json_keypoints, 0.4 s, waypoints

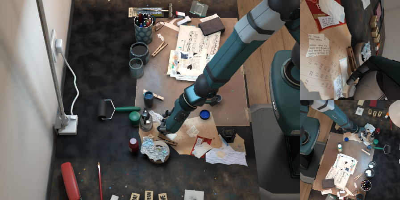R 531 143 18, 50 -39 -77, 39 90 -21, 19, tips 15 22 124, 15 70 125, 6 44 74. Camera 537 871 1384, 2 -51 -86, -100 -1 -2
{"arm": {"points": [470.8, 190.5, 110.4, 523.4, 125.4, 22.2, 538.6, 160.8, 13.9], "thumb": [15.4, 22.3, 124.4], "index": [15.4, 69.7, 124.8], "middle": [6.1, 43.6, 74.0]}}

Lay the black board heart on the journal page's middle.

{"arm": {"points": [476.5, 197.1, 119.9, 529.3, 132.0, 31.7, 544.6, 168.3, 23.3], "index": [15.3, 71.8, 125.6], "middle": [6.0, 43.6, 74.1]}}
